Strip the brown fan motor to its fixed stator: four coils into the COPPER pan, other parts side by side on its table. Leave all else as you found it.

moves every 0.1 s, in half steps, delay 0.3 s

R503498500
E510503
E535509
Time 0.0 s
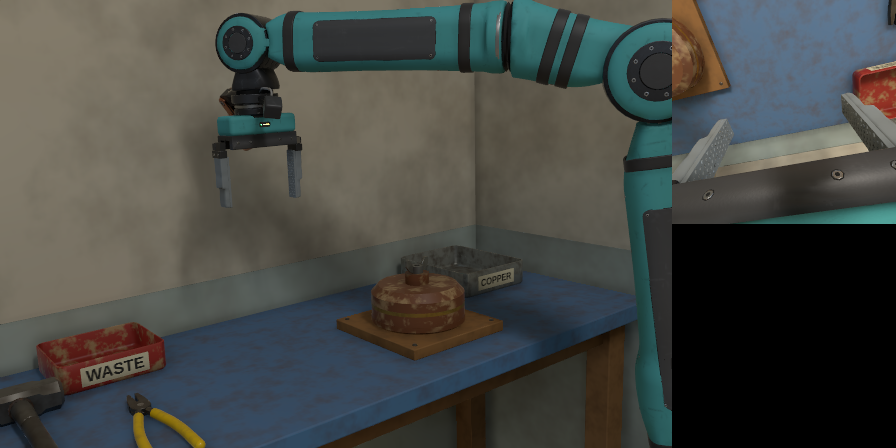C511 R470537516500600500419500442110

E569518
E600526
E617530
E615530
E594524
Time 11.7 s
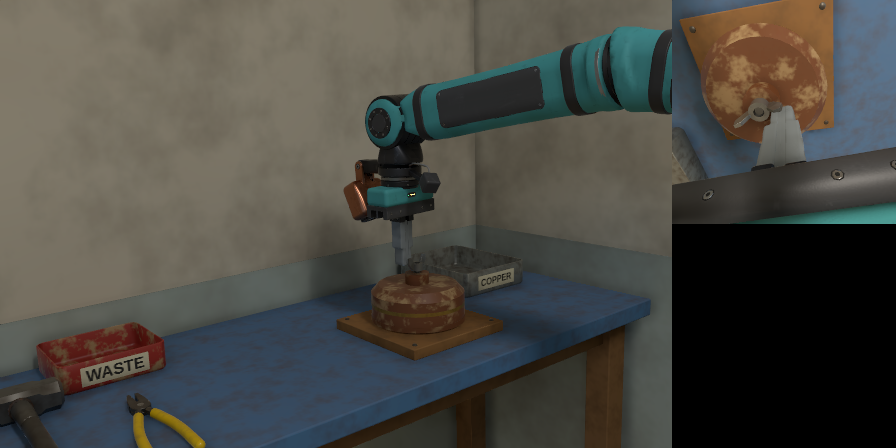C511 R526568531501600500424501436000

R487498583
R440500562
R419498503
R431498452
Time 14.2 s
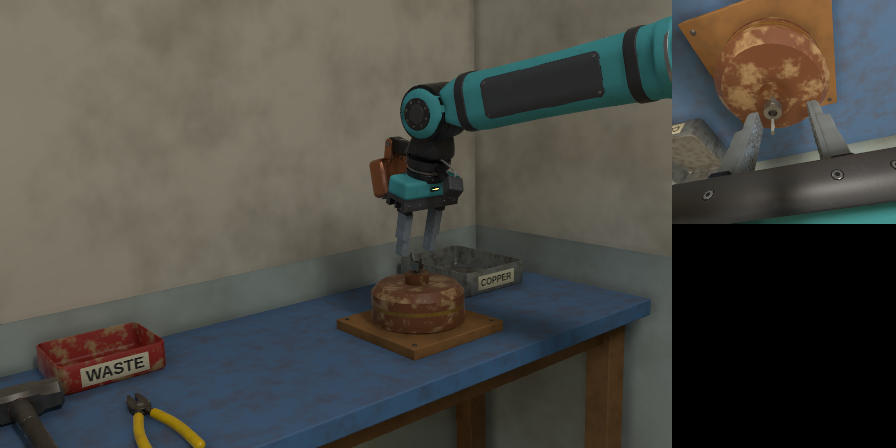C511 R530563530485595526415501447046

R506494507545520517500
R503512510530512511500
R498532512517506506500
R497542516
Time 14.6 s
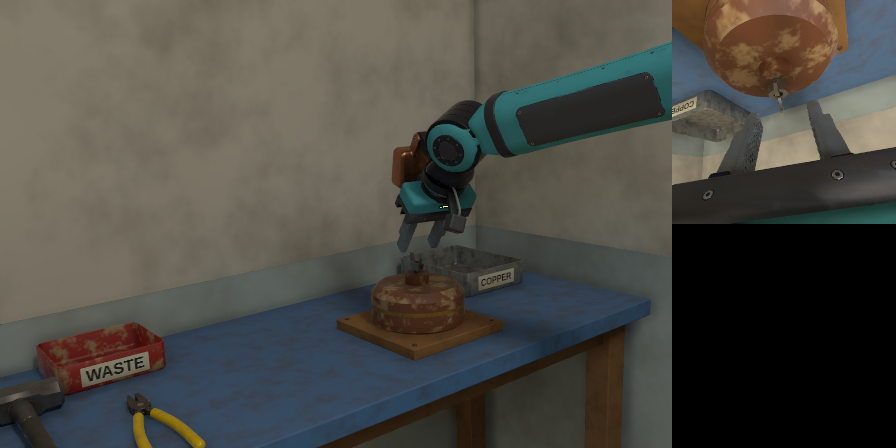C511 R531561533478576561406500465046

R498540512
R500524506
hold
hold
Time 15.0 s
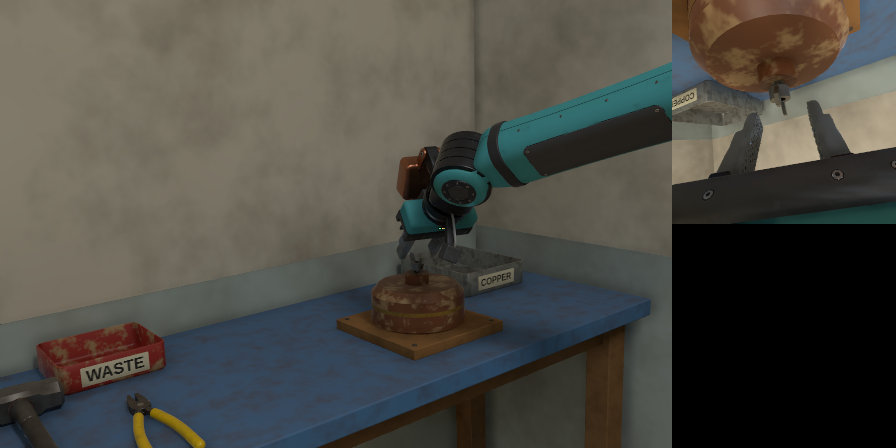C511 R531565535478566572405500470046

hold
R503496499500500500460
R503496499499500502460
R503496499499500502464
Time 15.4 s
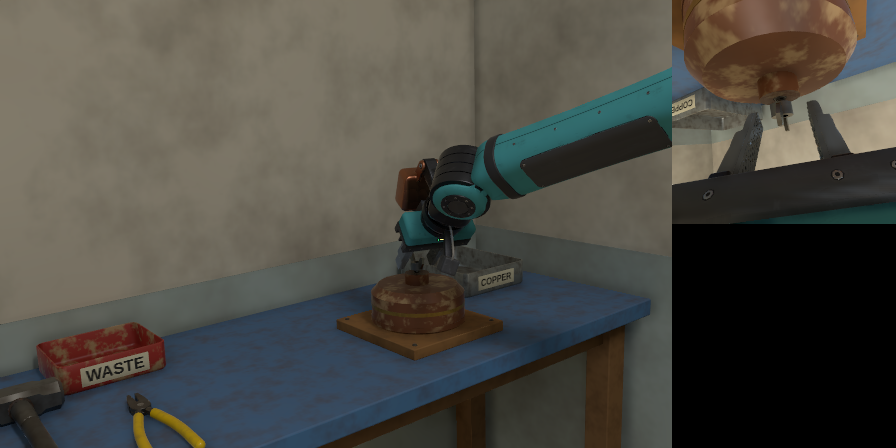C511 R531569536478566572405501470046

hold
R501498498500490500500
R499498497500474500500
R499498496500458500500
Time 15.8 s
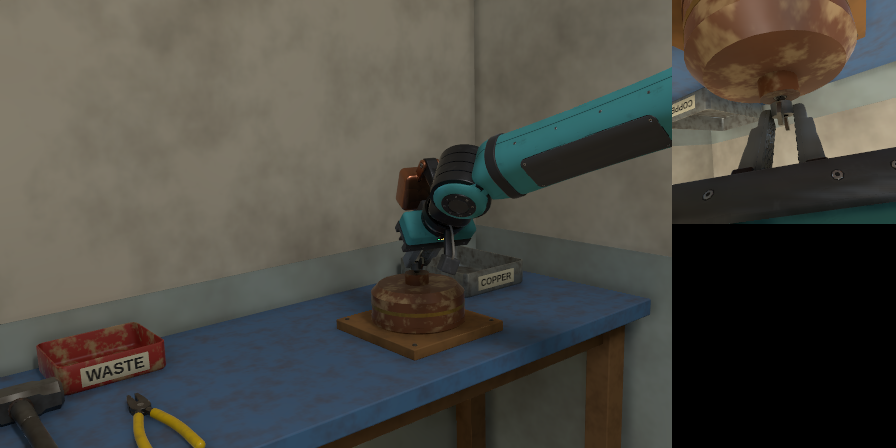C511 R531569537477566572405500470020

R500498496499454502500
R501498498499456502500
R499498497500460500500
R499498497500462500500
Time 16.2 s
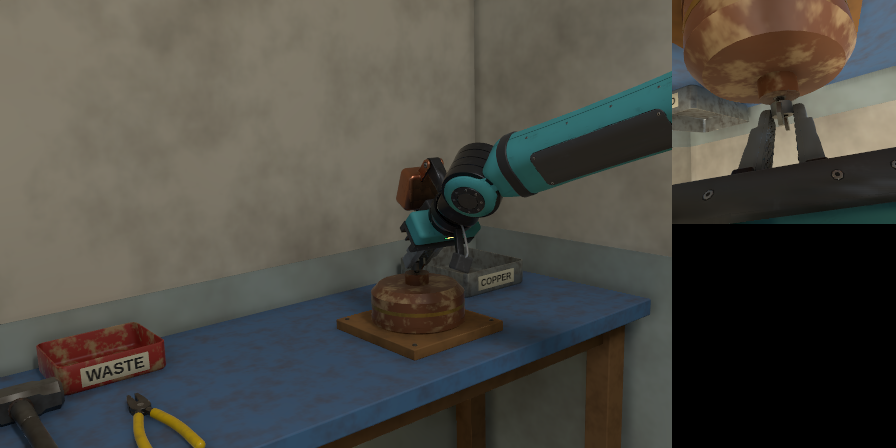C511 R530569536466566567411500455020

R500498497500462500500
R500496497500458500500
R500496497500456500500
R499496496499454501500
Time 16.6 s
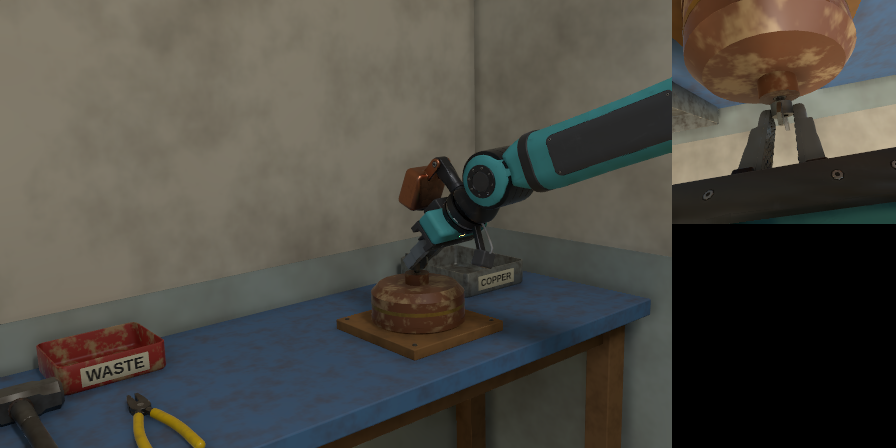C511 R530569536451566557425500434020

R499496496500454503500
R499486496501462502500
R501470497
R499460494
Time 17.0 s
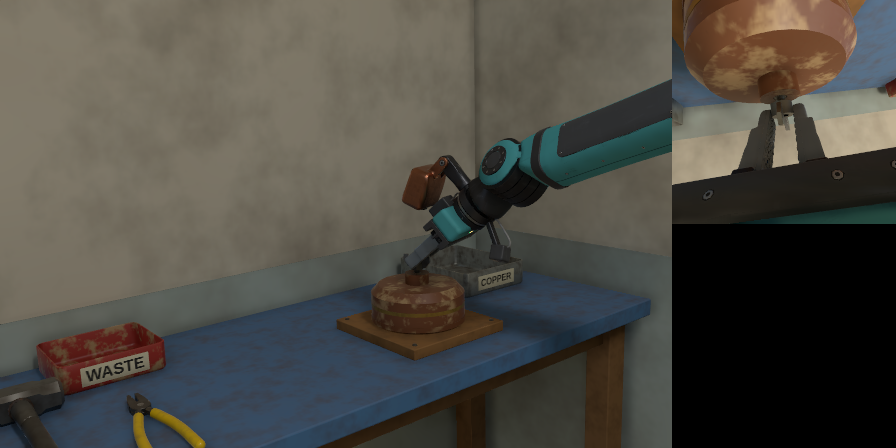C511 R530569536437566541445500417020

R496462487500498500500
R484480472
R472500451
R457520430
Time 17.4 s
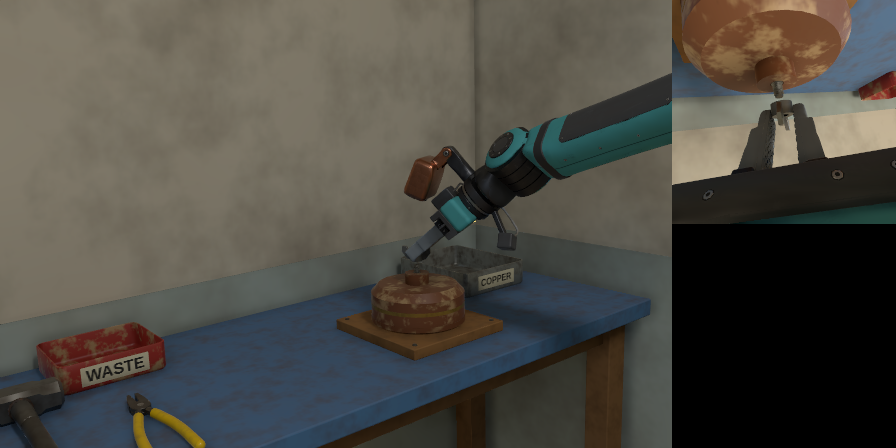C511 R530564535432566533456500410020

R444532412
R436540402
R434540397
R433540395498498501500
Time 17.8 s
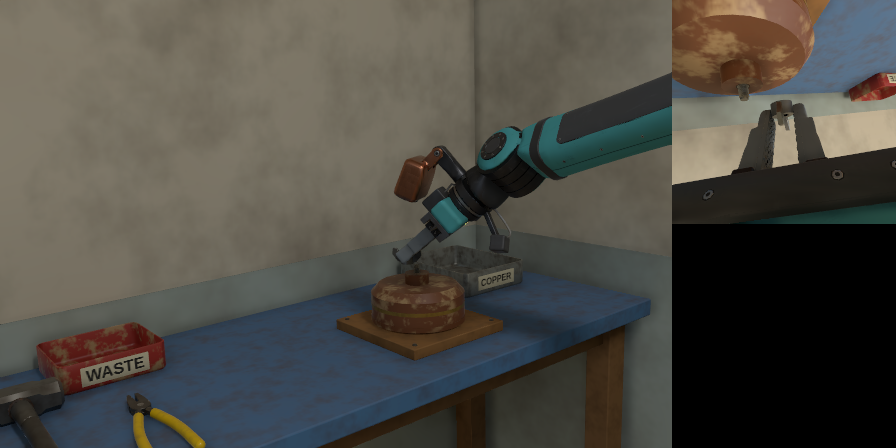C511 R524565527432566533456500410020

R433540395
R433540395
R433540395501498502500
R433540395
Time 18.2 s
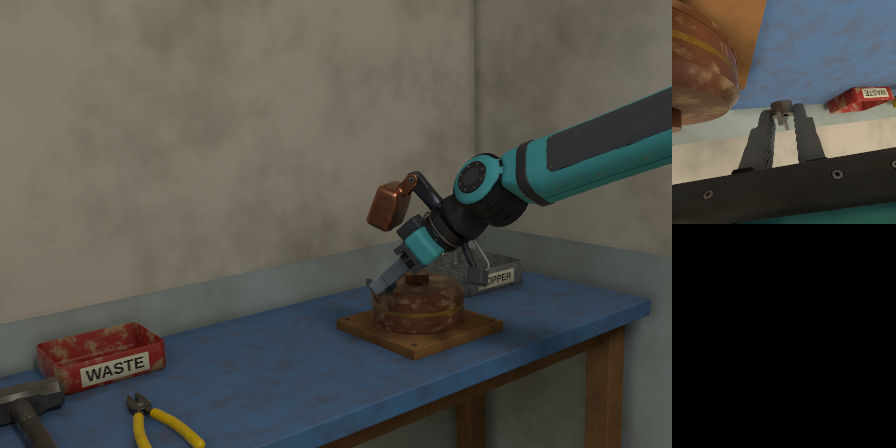C511 R512573509432566533456500410020

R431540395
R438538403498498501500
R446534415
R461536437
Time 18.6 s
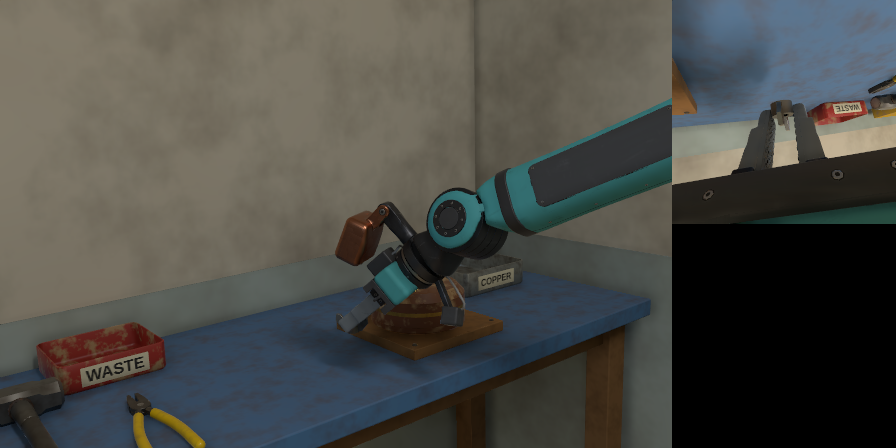C511 R499581490432565533457500410020

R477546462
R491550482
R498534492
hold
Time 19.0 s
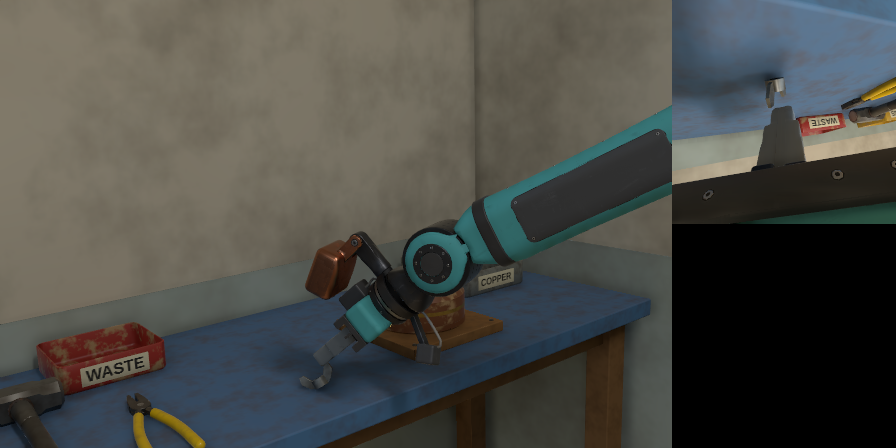C511 R490588477432565532457500410000

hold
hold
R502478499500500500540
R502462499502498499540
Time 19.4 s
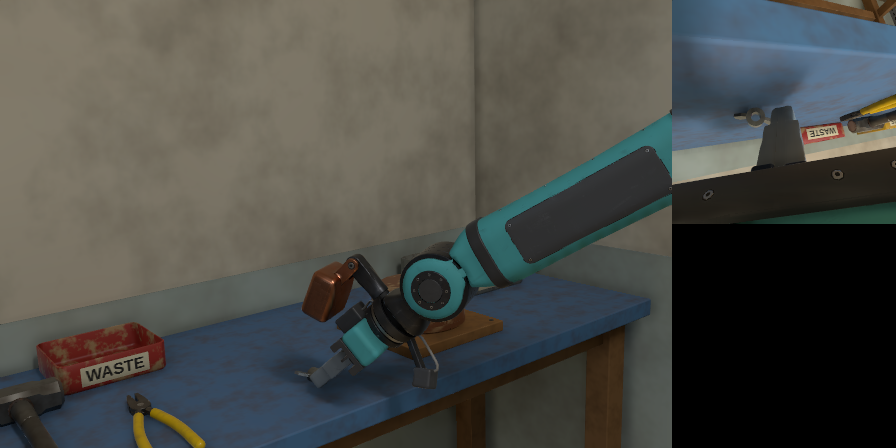C511 R489593475431565532457499410000

R501458502502490499540
R502468504500484500500
R501480506500476500500
R499486507501472502500
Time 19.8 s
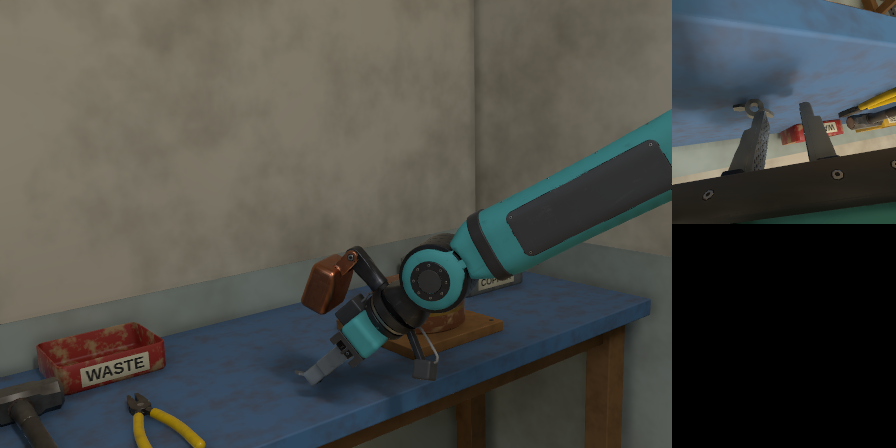C511 R489591475431566532458500409032

R498490507501468502500
R498494507501468502500
R498494509500464500500
R499496513500450500500
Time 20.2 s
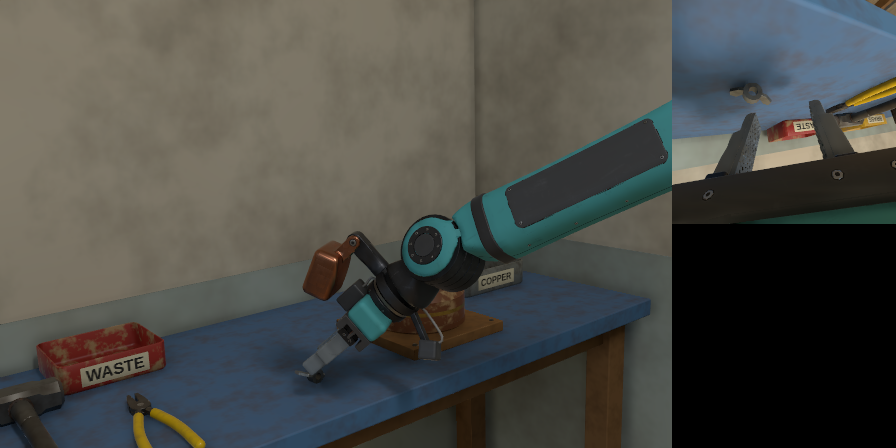C511 R489587477428566521472500404050

R499496518500434502500
R500494522500422502500
R501494522500418502500
R505494521498420502500
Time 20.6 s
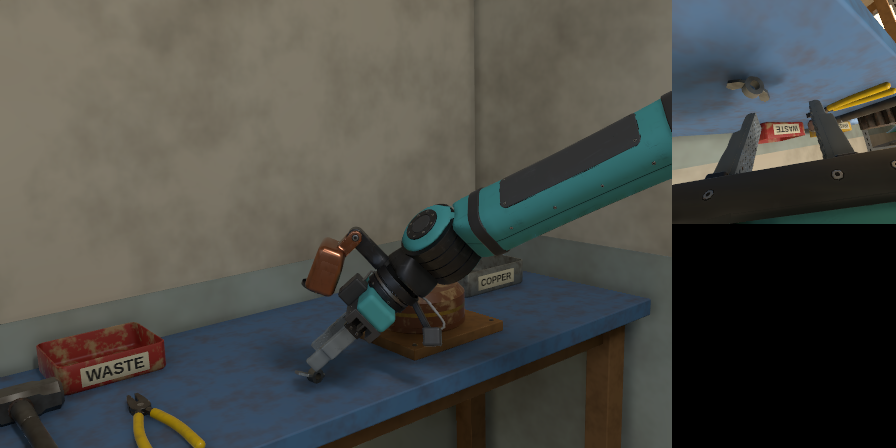C511 R488586479425566502497500400050

R507498521498424501500
R508500518497436501500
R507506513498450499500
R502524504498468499500
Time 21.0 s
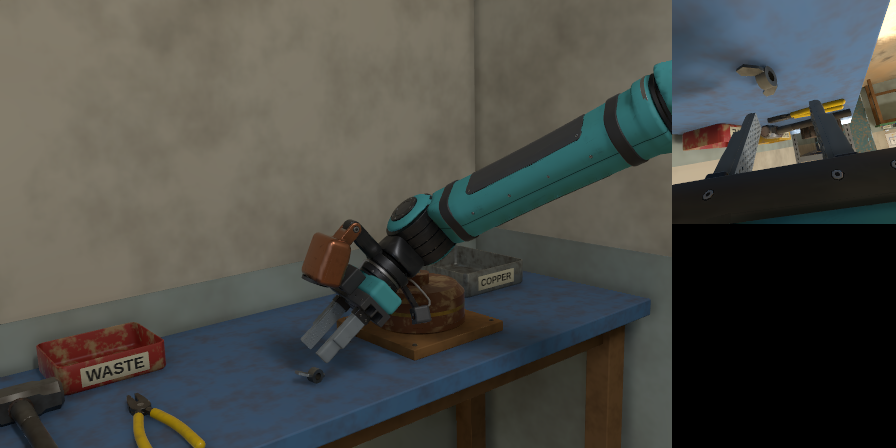C511 R488586483431564467544500410050

R498542496500482500500
R495552493
R495544493
R498526496
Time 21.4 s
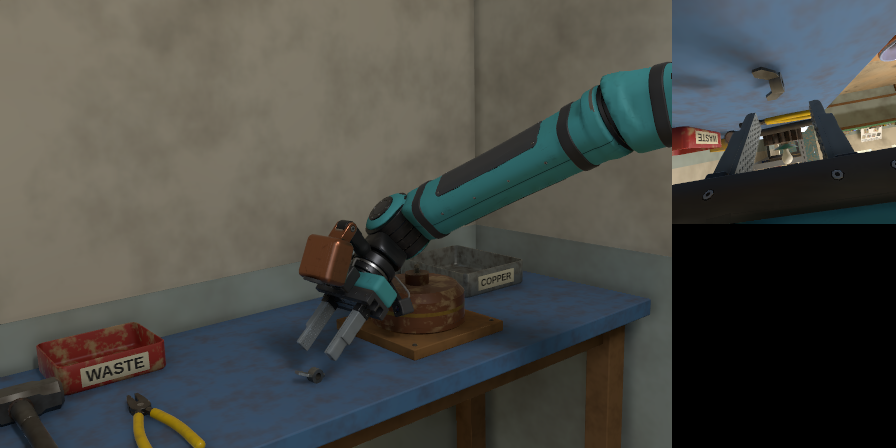C511 R489588485443564448567500426050

R500510497
hold
hold
R501496499500500500460
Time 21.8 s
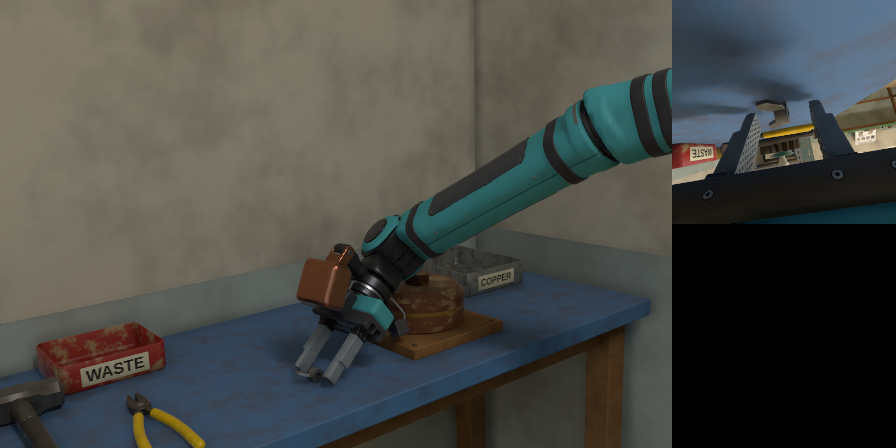C511 R488596484444564447569500427050

R501496499500500500460
R501496499500500500460
R501498499500500500475
hold
hold
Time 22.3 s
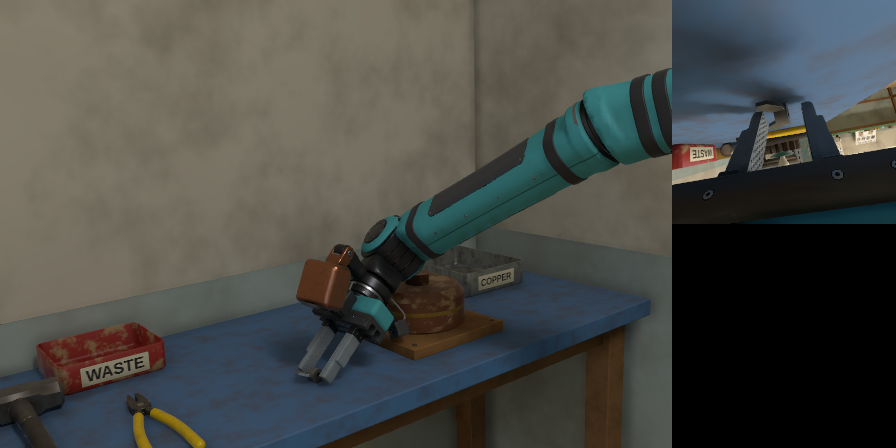C511 R488596484444564447569500427025

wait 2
R501496499
R501482499501500499500
R501466499
R503450497501502499500
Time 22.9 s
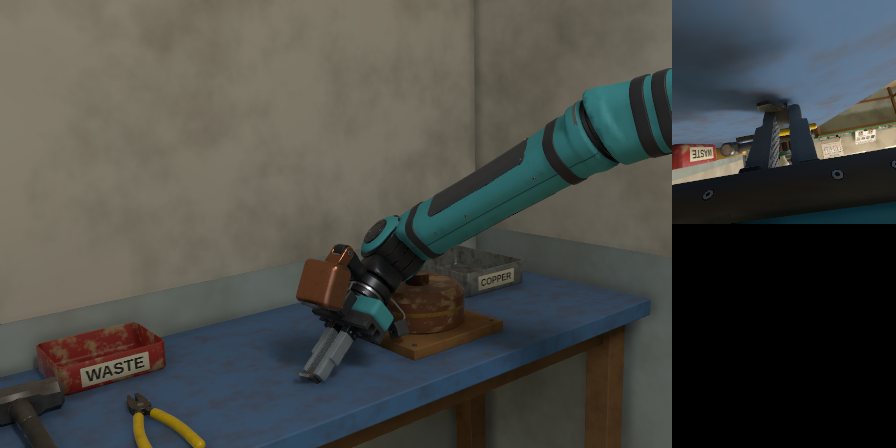C511 R488596484444564447569500427012

R503446497500506500500
R501458493500518500500
R500472489500530500500
R499488480500548500500
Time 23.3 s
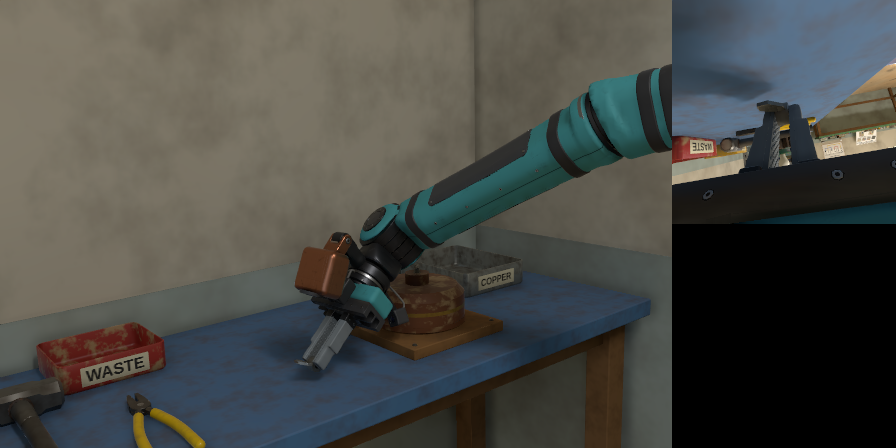C511 R488590484444565448568500427012

R499496479502564501500
R500498476502574501500
R502498476502580501500
R503500475502580501500
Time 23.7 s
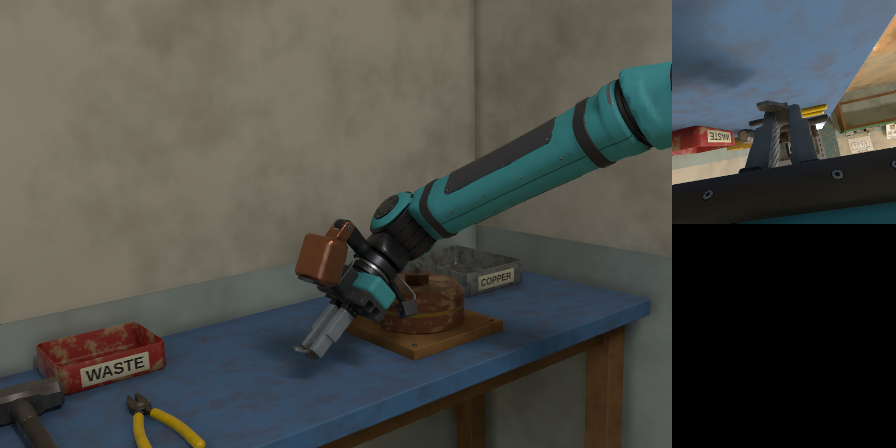C511 R487586482435565460552499415012

R506500477502578501500
R507500481502566500500
R506498484502550500500
R505498487502538500500
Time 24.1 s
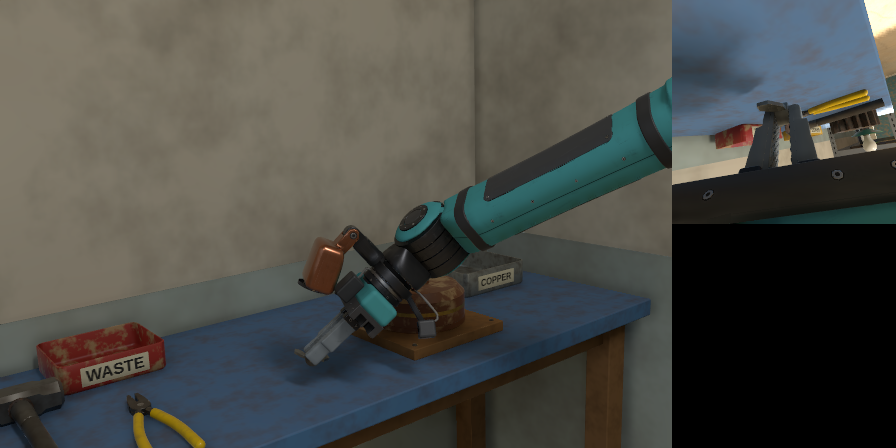C511 R487586478424565494507499400012

R504498489500534500500
R504500489500530502500
R504502491501526502500
R504508492501522502500
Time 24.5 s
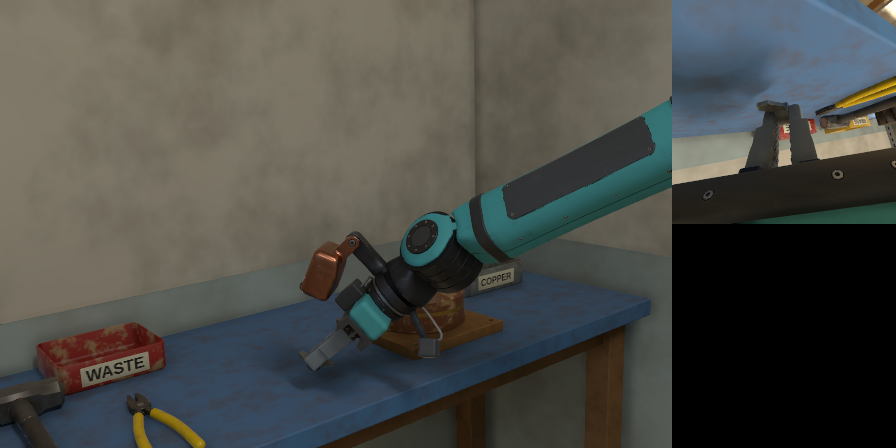C511 R488587476426565516478500402012

R504522494500516500500
R502538495
R503542497
R502534499
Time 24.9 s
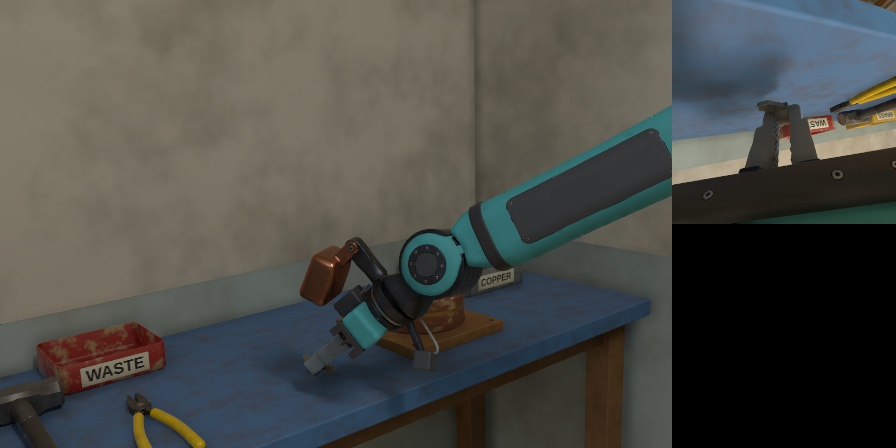C511 R488588475430564530461500408012

R504518498
hold
hold
hold
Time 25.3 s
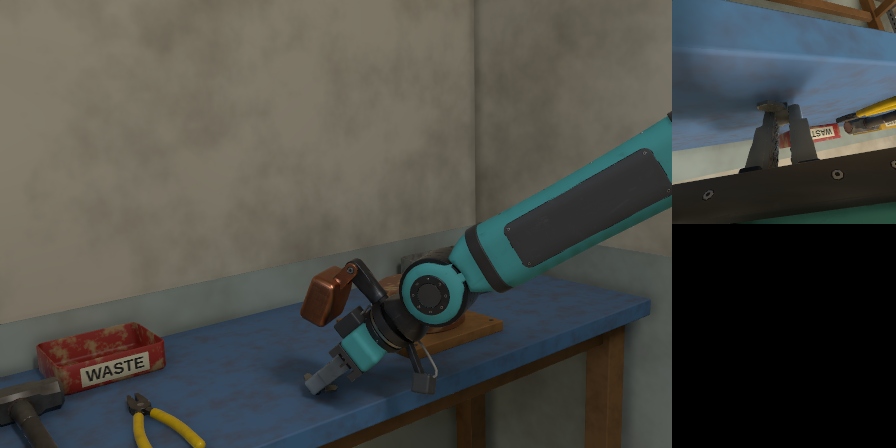C511 R488595474430565531459500409012

R502500499500500500540
R502500499500500500540
R502498499500500500538
R501496497
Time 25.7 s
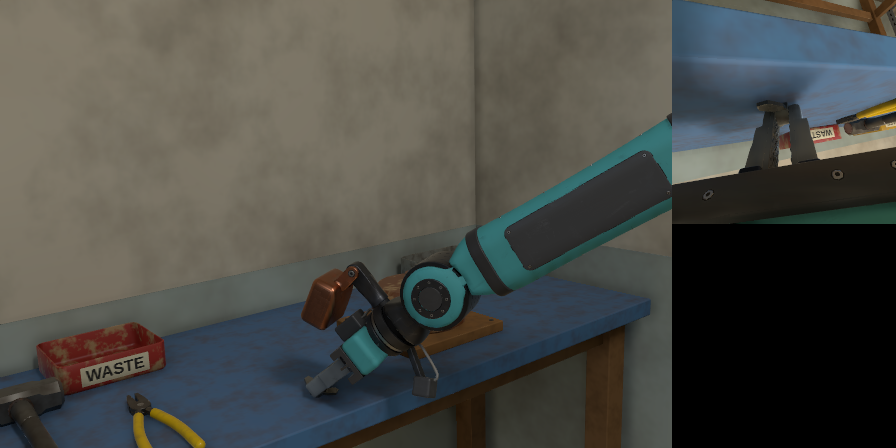C511 R488595474430564531459500409013

hold
hold
hold
hold
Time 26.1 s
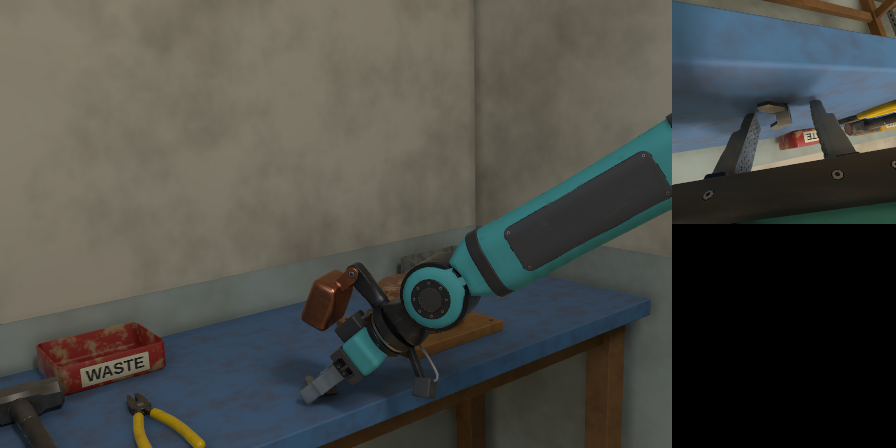C511 R488596474430564531459500409052

R502492499
R502476499
R503454501500502500500
R507428506
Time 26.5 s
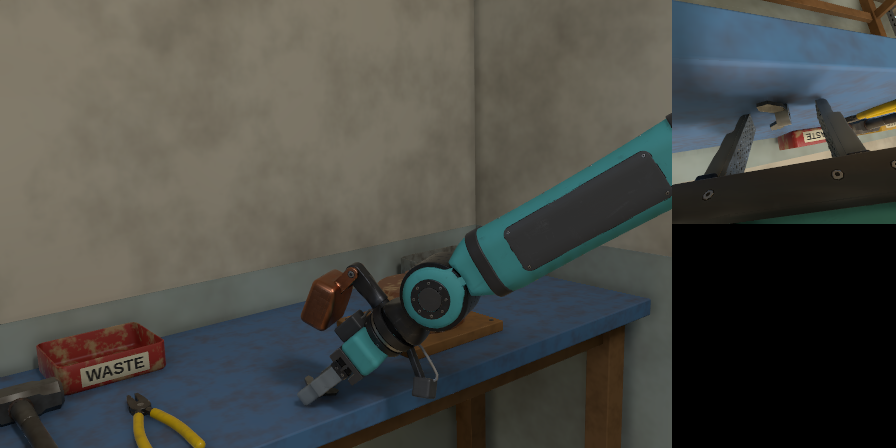C511 R488596474430564531459500409062

R516412515502504499500
R533414538502508499500
R549432559500514500500
R566452582500520500500
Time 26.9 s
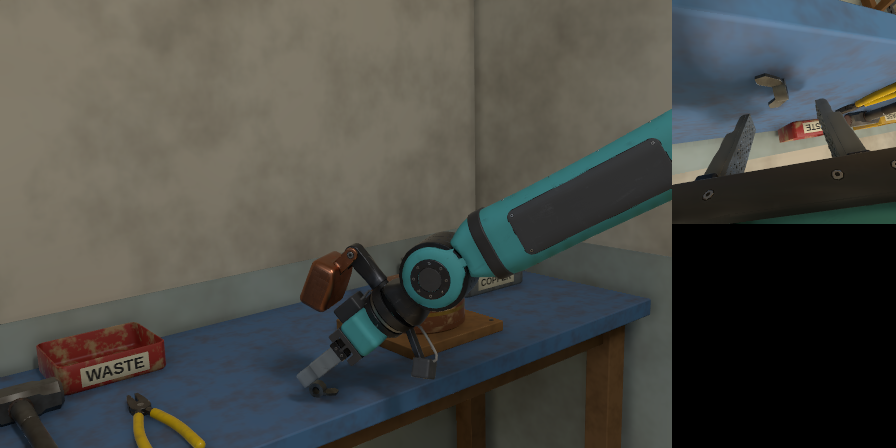C511 R489587475431565532458500409062

R576466592500522500500
R581472597501522502500
R583474600501522502500
R582474599502524499500
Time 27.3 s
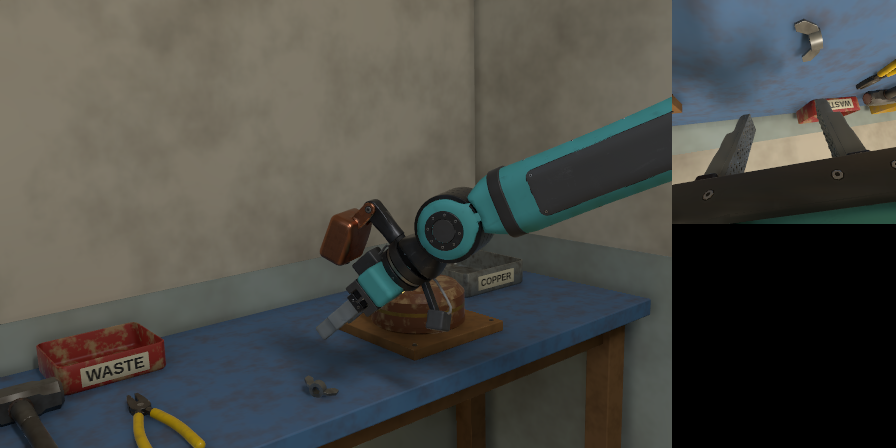C511 R498576486434565538450500413062

R583474601502524499500
R581474600502524499500
R582474601502524499500
R580474597502524499500
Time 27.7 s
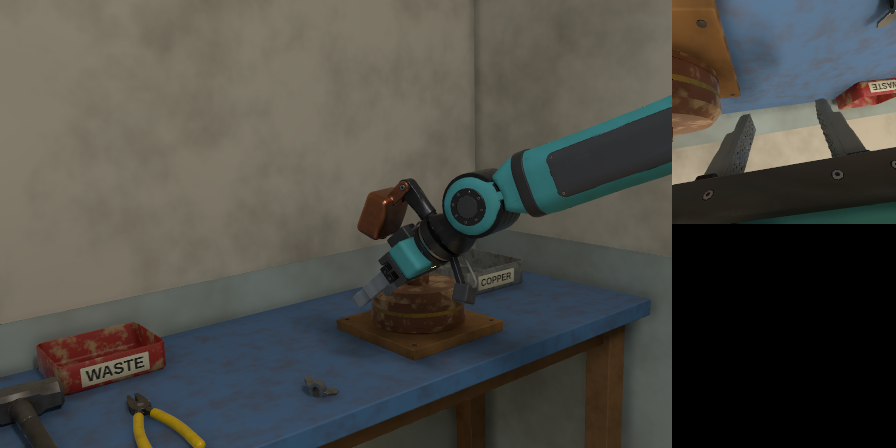C511 R512572504439565546439499420062

R576476593501522499500
R564484580501518501500
R545498565500514500500
R519520550
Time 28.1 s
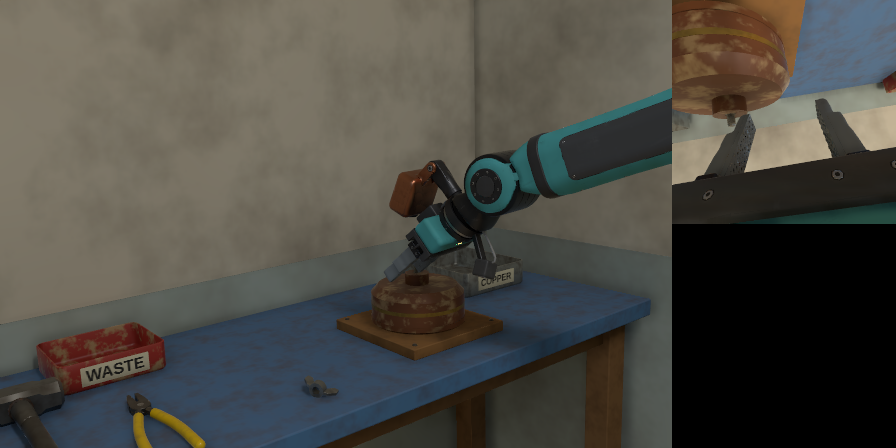C511 R526568521446565554429500430062

R497538537501506498500
R488544526
R487536518
R492520509
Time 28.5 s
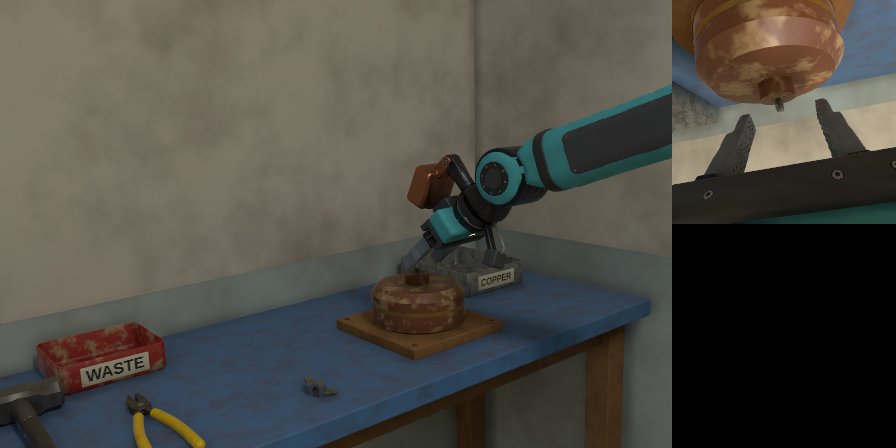C511 R532568533450565558424499435062

hold
R501500498
hold
hold
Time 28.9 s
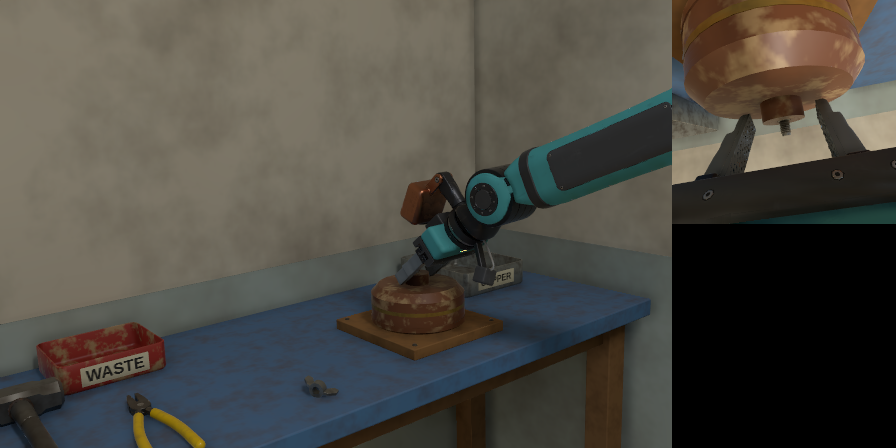C511 R530575536451564559423500436062

R501498498500500500460
R501498498500500500460
R501498498500500500460
R501496498500500500461
R501494498
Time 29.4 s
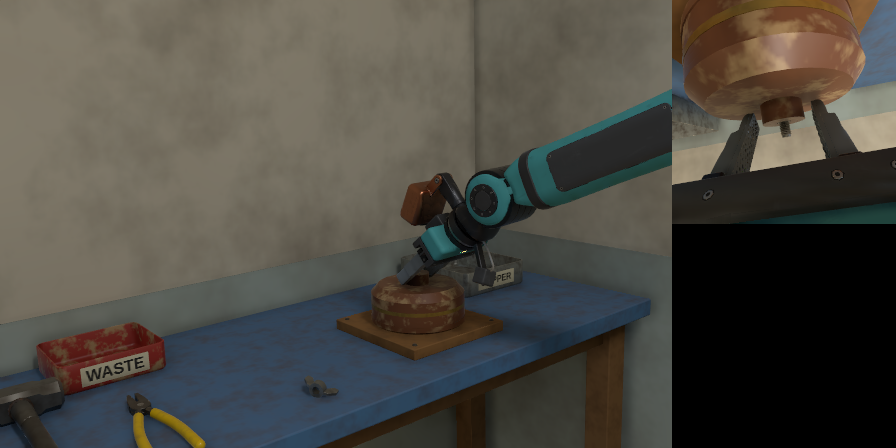C511 R530575536451565559423500436043

R501480498
R501460498502498501500
R503432497
R501410496
R495398493
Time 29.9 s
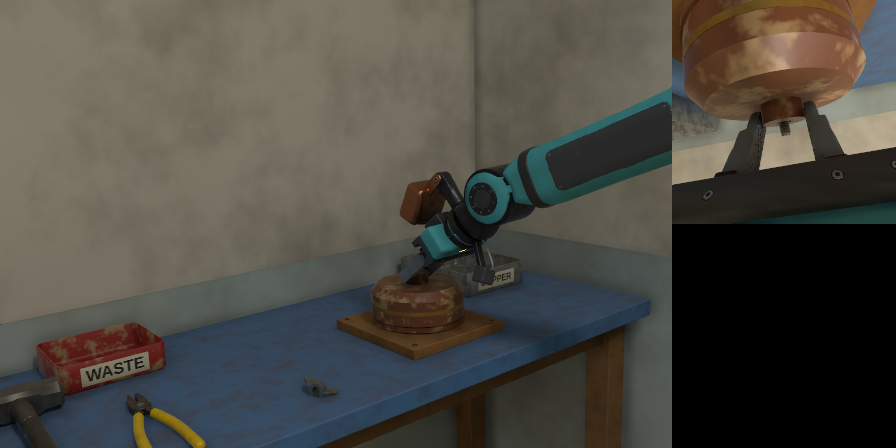C511 R530574536451565559423500436040

R482396487502496501500
R457420474502492501500
R431448457500488500500
R407478445500484500500
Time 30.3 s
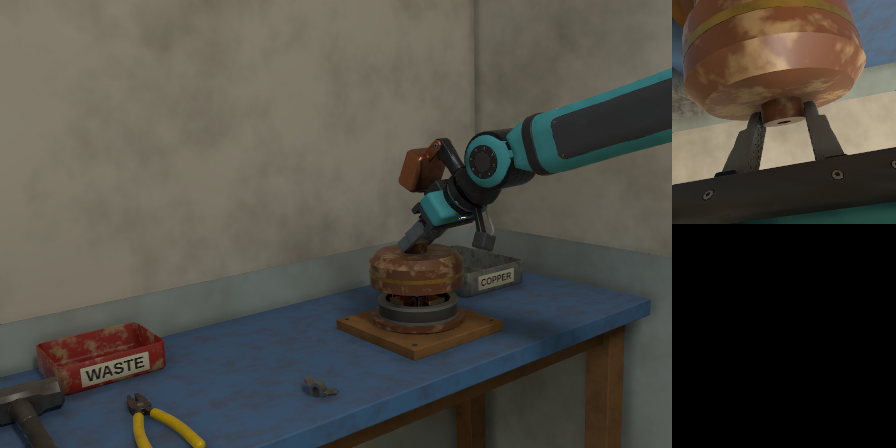C511 R529559536451564558424500435040

R395494437500482500500
R390502433500480503500
R387504429500480503500
R388504430500480503500
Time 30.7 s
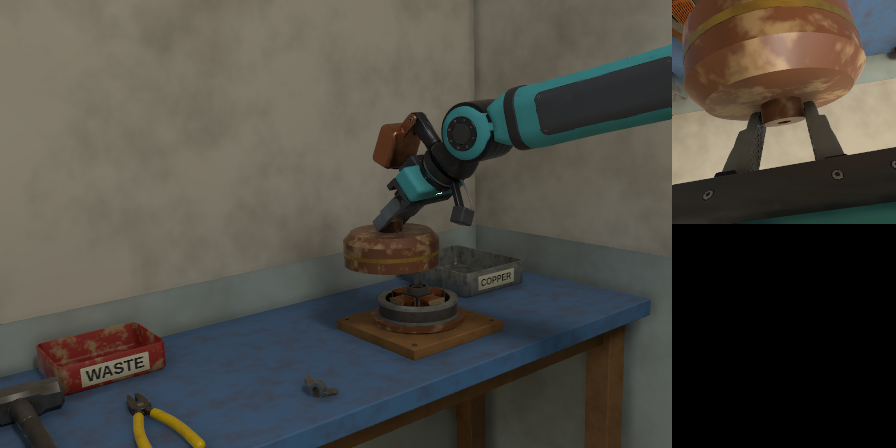C511 R517551529447565555429500430040

R388504430501482502500
R389504431501482502500
R387504431500480500500
R389504431498480501500
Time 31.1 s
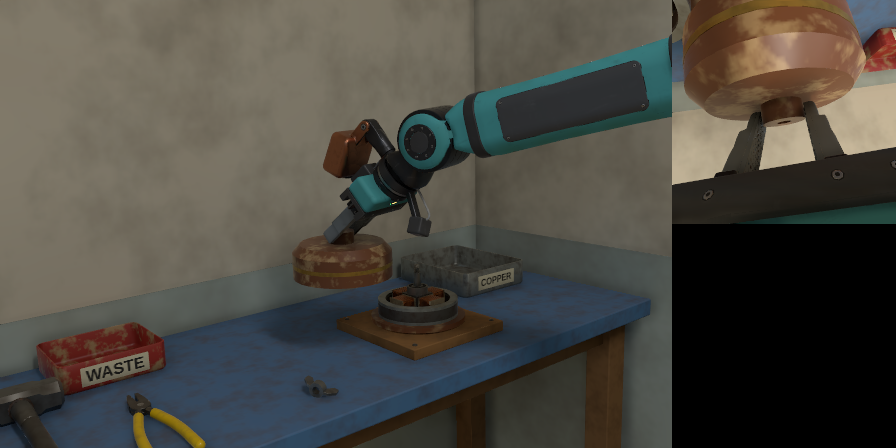C511 R496552517440564548437500422040

R389504431498480501500
R389506432501480502500
R394512434501480502500
R411532445501484502500
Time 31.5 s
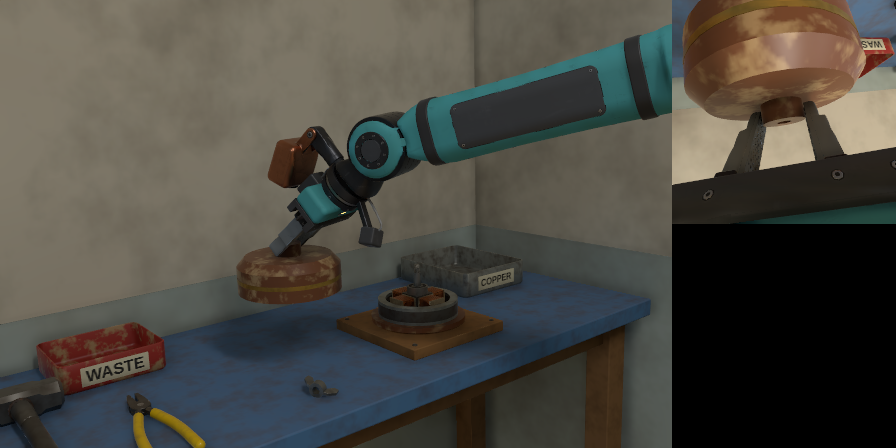C511 R476553505435565541447500415040

R437556459499488503500
R465584475
R485602487
R497600495
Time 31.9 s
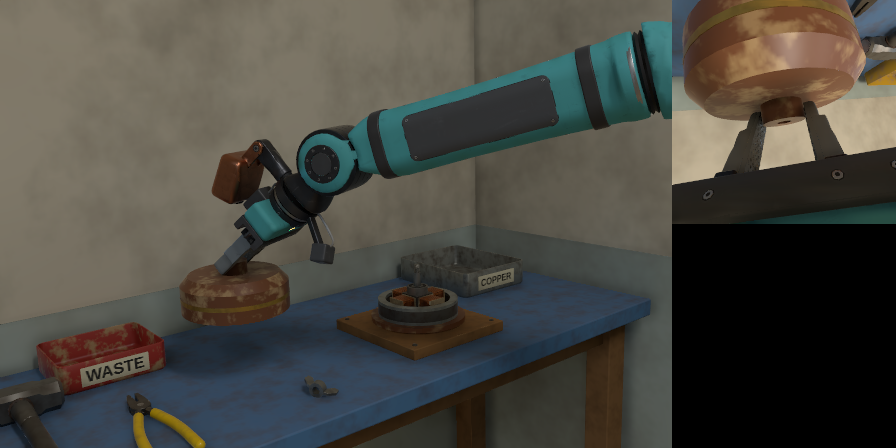C511 R458558494431564534456500410040

R503584496
R504558498
R504538498
R504518498
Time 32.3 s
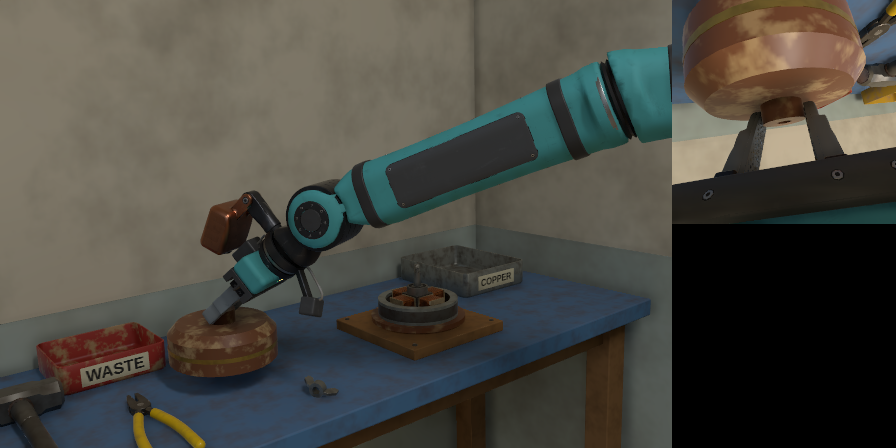C511 R454575492430564532458500409040

hold
R503496496500500500500
hold
hold
